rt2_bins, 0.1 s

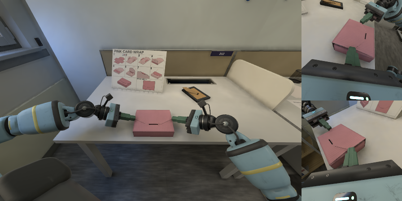R 597 68 794, 11 91 -39, 99 -12 0, 0. L 513 263 795, 51 -76 -42, -83 -56 1, 0. Base. Camera 234 36 1180, 72 33 -61, 41 -91 0

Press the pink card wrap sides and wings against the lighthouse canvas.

0 129 125 128 128 128 128 255 127 131 128 128 128 128 255 128 128 128
